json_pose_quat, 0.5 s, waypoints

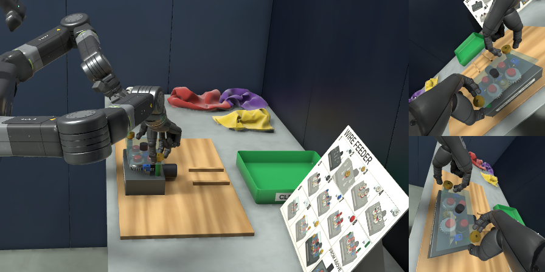R 513 -46 123, 0 0 -100, 57 82 0, 34, tips 15 22 125, 24 71 125, 6 72 126, -10 40 66, -21 39 60. L 445 115 122, 0 0 -100, -99 14 0, 34, tips 15 -22 124, 24 -71 125, 7 -71 125, -10 -40 65, -21 -39 59. Base. Camera 340 -1445 762, 19 91 -38, 98 -18 8
{"right": {"position": [0.513, -0.046, 0.123], "rotation": [0.000, 0.296, 0.955, -0.003], "gripper": 0.034, "thumb": [0.015, 0.022, 0.125], "index": [0.024, 0.071, 0.125], "middle": [0.006, 0.072, 0.126], "ring": [-0.010, 0.040, 0.066], "little": [-0.021, 0.039, 0.060]}, "left": {"position": [0.445, 0.115, 0.122], "rotation": [0.001, 0.655, -0.756, 0.000], "gripper": 0.034, "thumb": [0.015, -0.022, 0.124], "index": [0.024, -0.071, 0.125], "middle": [0.007, -0.071, 0.125], "ring": [-0.010, -0.040, 0.065], "little": [-0.021, -0.039, 0.059]}, "base": [0.000, 0.000, 0.000]}

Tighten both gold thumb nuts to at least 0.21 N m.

{"right": {"position": [0.514, -0.047, 0.123], "rotation": [0.000, -0.162, 0.987, -0.001], "gripper": 0.025, "thumb": [0.015, 0.027, 0.125], "index": [0.024, 0.066, 0.125], "middle": [0.006, 0.066, 0.126], "little": [-0.021, 0.039, 0.059]}, "left": {"rotation": [0.000, 0.935, -0.355, -0.001], "gripper": 0.026, "thumb": [0.015, -0.026, 0.124], "index": [0.024, -0.067, 0.125], "middle": [0.007, -0.066, 0.125], "ring": [-0.010, -0.040, 0.066]}}
